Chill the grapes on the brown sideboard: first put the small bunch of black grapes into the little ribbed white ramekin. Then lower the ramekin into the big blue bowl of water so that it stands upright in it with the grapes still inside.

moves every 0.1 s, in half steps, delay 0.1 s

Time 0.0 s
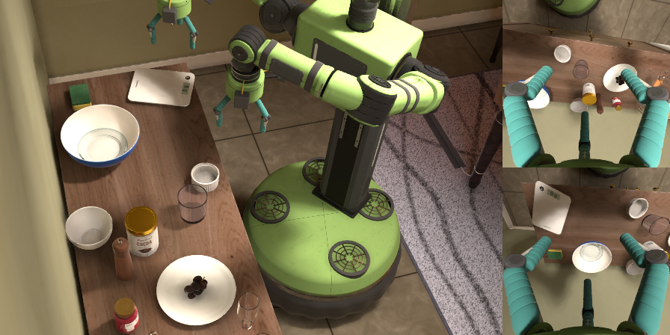C551 R463808604500600500579500438102e491756668 L506806532500600500579500438102e570761506

hold
R500504500 L500504500
R500516500e500516500 L500516500e500516500
R500532500e500534500 L500532500e500534500
R500550500e500550500 L500550500e500550500
R500562500e499558501 L500562500e500558497
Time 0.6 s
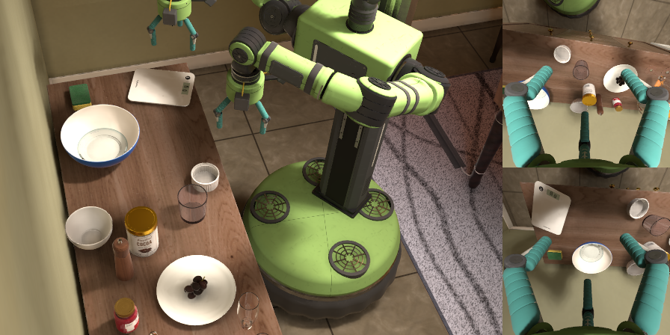C551 R463811604500600500579500438102e491759668 L506809532500600500579500438102e570763506

R500564500e499558501 L500564500e500558497
R500562500e499556501 L500562500e500556497
R500554500e500552500 L500554500e500552500
R500552500e500552500 L500552500e500552500
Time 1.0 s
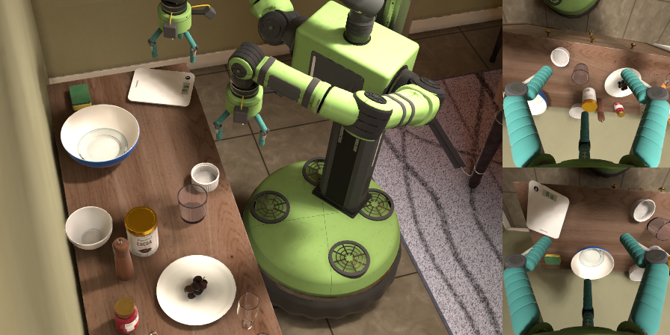C551 R463821604500600500579500438102e491768668 L506819532500600500579500438102e570773505

R500550500e500552500 L500550500e500552500
R500550500e500552500 L500550500e500552500
R500548500e500550500 L500548500e500550500
R500542500e501546499 L500542500e500546503
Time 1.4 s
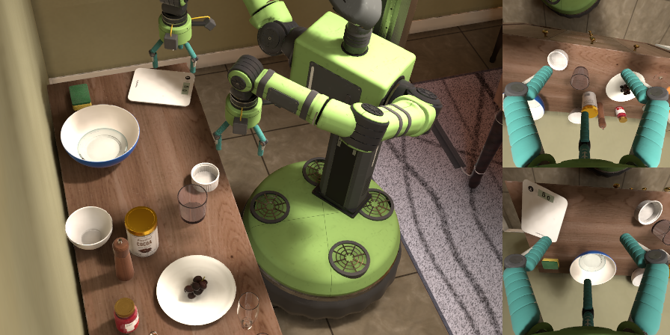C551 R463830604500600500579500438102e490777668 L506828532500600500579500438102e570782505

R500526500e503534497 L500526500e500534506
R500512500 L500512500
hold
hold
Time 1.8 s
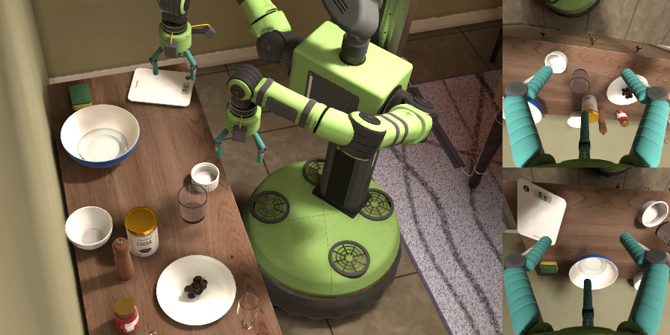C551 R463836604500600500579500438102e491784668 L506834532500600500579500438102e570788506

R500502500
hold
hold
L495510482500498500500
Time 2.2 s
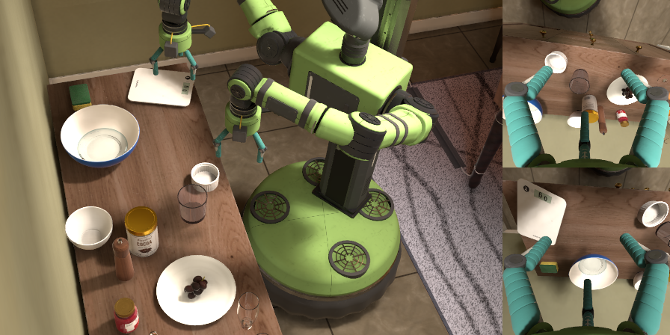C551 R463836604500600500579500438102e491784668 L506834532500600500579500438102e570788506

L489520462499494501500
L482534432497484506500
L476544410496474510500
L471552392495466511500
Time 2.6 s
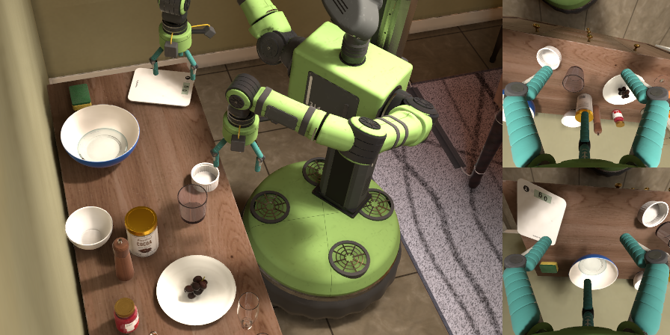C551 R463836604500600500579500438102e491784668 L504837525498600499582501443102e570790504

L468558383493460513462
L467560379493458516500
L467560379495458517500
L464560379495458517500
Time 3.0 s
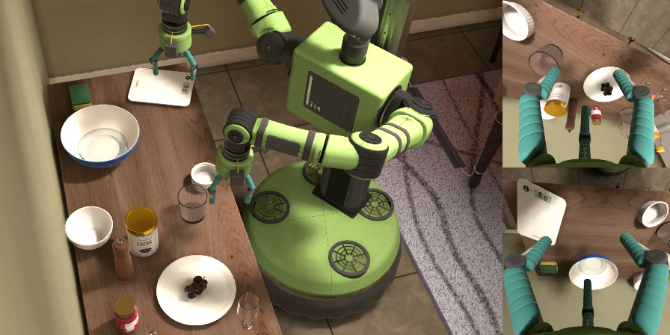C551 R463836604500600500579500438102e491784668 L499847506491599495593506463073e572796498

L461562382496458518500
L460564383496458518500
L460566386496460518500
L460570395497462517500
